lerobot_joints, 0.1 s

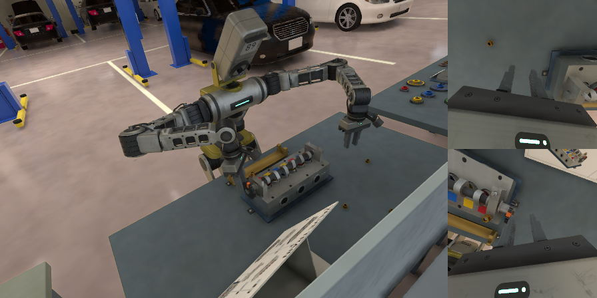R joints 116 61 -104 121 -78 84 21, 387 -220 178, 11 8 -99, 61 -79 0, 31. L joints 102 57 -101 99 -83 89 27, 454 286 131, -1 0 -100, -25 -97 0, 31. Torso joints 377. Base. Camera 911 -536 758, -73 38 -57, 54 83 -14
{"right_j1.pos": 115.7, "right_j2.pos": 60.7, "right_j3.pos": -104.4, "right_j4.pos": 120.7, "right_j5.pos": -78.0, "right_j6.pos": 83.7, "right_j7.pos": 20.7, "right_grip.pos": 28, "left_j1.pos": 102.4, "left_j2.pos": 57.0, "left_j3.pos": -101.0, "left_j4.pos": 98.8, "left_j5.pos": -83.1, "left_j6.pos": 88.5, "left_j7.pos": 26.9, "left_grip.pos": 28, "t1.pos": 376.6, "forward.pos": 0.0, "left.pos": 0.0, "turn_left.pos": 0.0}

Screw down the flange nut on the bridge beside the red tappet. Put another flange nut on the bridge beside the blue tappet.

{"right_j1.pos": 116.3, "right_j2.pos": 52.0, "right_j3.pos": -102.8, "right_j4.pos": 121.3, "right_j5.pos": -73.9, "right_j6.pos": 86.1, "right_j7.pos": 33.5, "right_grip.pos": 28, "left_j1.pos": 98.8, "left_j2.pos": 58.7, "left_j3.pos": -102.2, "left_j4.pos": 93.3, "left_j5.pos": -85.8, "left_j6.pos": 85.2, "left_j7.pos": 26.3, "left_grip.pos": 28, "t1.pos": 376.7, "forward.pos": 0.0, "left.pos": 0.0, "turn_left.pos": 0.0}
